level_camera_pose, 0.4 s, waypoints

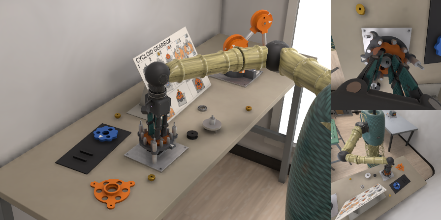R -20 940 1421, 0 100 0, -62 0 78, 25. Base. Camera 1888, 1 51 86, 100 -1 0
R495735605500600500438500578025 B500500500

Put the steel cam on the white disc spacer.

R495735605500600500437500578035
